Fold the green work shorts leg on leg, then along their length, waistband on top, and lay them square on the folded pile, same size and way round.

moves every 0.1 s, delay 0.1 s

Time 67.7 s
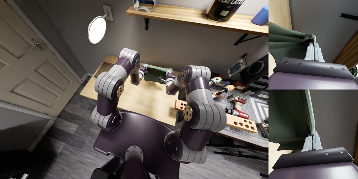C561 R573654385515519597506402518007e560577307 L527654400546519587507402518005e491577333 E520560

B498560499
B498563499
B498566499
B498570499
B497572499
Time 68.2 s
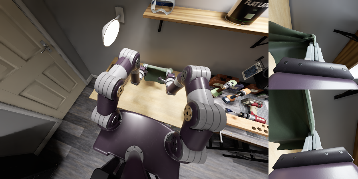C561 R573654385515519597506402518007e561577307 L527654400546519587507402518005e491577332 E520560

B497572499
B497572500
B498573500
B498572499
B498570499
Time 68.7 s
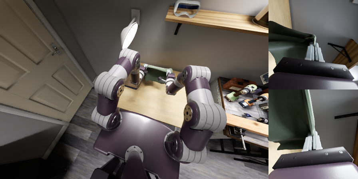C561 R573654385515519597506402518007e561577307 L527654400546519587507402518005e491577333 E520560

B497568499
L499499499500499500500 B498566499
B498563499
L500499499 B498559499
B498554499
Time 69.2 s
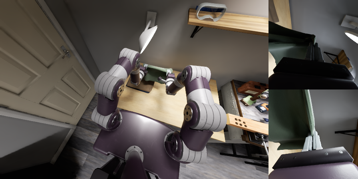C561 R573654384515519597506402518007e562577307 L527654400545519587507402518005e492577332 E520560

B498548500
B498543500
B499538499
B499532499
B499525500
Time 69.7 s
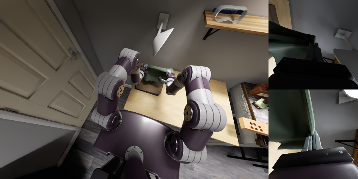C561 R574654384515519597506402518007e562577307 L527654400545519587507402518005e492577332 E520560

B499519500
B500512500
hold
hold
hold
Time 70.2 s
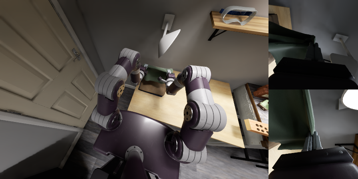C561 R574654384515519597506402518007e562577306 L528654400545519587506402518005e493577332 E520560

hold
hold
hold
R499499499 L499499499500500500500
hold
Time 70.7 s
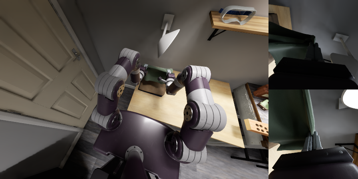C561 R573654384515519597506402518007e561577307 L527654400545519587507402518005e492577332 E520560

hold
hold
hold
hold
hold
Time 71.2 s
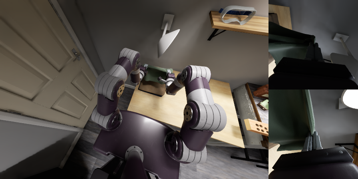C561 R573654384515519597506402518007e561577307 L527654400546519587507402518005e492576332 E520560

hold
hold
hold
hold
R502499505 L501499505
R503499511 L502499512
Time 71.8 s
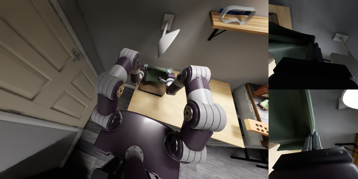C561 R573654384515519597506402518007e561577307 L527654400546519587507402518005e492576332 E520560

R504500515 L502500516501499500500
R504499516501500500500 L502500516
R505499517 L503499517
R505499517 L503499517501499500500
R505499518501501499500 L503499518
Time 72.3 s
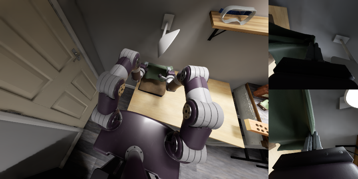C561 R575654393515518597506402517007e562580309 L529654408545518587507402517005e492579335 E520560

R505500518 L503500519500499499500
R505500519 L503500520500498499500
R506500520 L503500520501498500500
R506500520501501500500 L504500520
R506500520 L504500520501499500500
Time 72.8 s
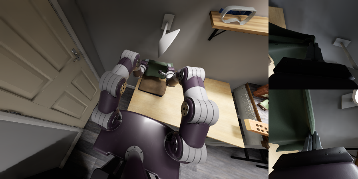C561 R578655404516517597505401516007e563585312 L531655419543517588505401516005e492583338 E520560

R506500520 L504501521
R507501519501500500500 L505501520501498500500
R507501519 L505501520
R507502520501501500500 L505502520
R508504521 L505503522
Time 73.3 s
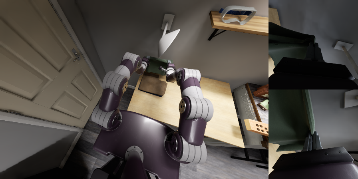C561 R581656415516516597505401515007e564592315 L535656430542515589505401515005e493590341 E520560

R508506522 L506505523
R507507521 L506508522500499500500
R506509518 L505509519
R505510512 L503510513
R503511506500501500500 L501512507
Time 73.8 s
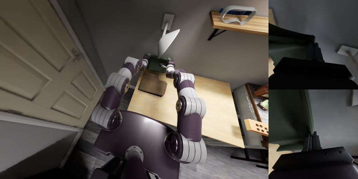C561 R585660427517515597505401515007e565605319 L539660442542515590505401515005e494601345 E520560

R502514502 L500515502500499500500
R501518499 L499517499
R500519497499500500500 L499519498499499500500
R500520496 L499520498
R500518495499500500500 L498518496499500501500
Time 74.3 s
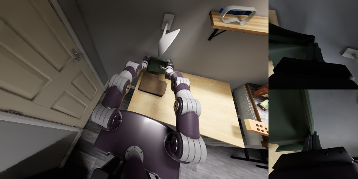C561 R586669429518516597505401516007e565615319 L539669444541516590505401515005e494611346 E520560

R499515493499501500500 L497516493499500501500
R497513488499501500500 L495513489499499500500
R495513483498501501500 L494512484498499500500
R494511479498501501500 L493510480498499501500
R494509477498501500500 L493510479498499501500
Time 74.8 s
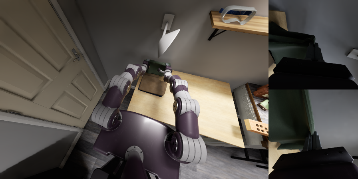C561 R584678425519519596506402518007e565618319 L538677440541519589505402518005e495614346 E520560

R494509478498501500500 L493509479498499501500
R494508479 L493508480
R495507481498501500500 L493508481499499501500
R496507482 L494507482498499501500
R496507482498501501500 L494506483498499501500
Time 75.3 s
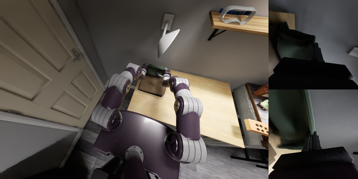C561 R581682415520522596506403521007e563613318 L534682430539522589507402521005e495611344 E520560

R495506482498501501500 L494506484
R495505483 L494506484499499501500
R496505484499501500500 L494505484498499501500
R496504485498502500500 L495504485
R496504485 L495504486499499500500
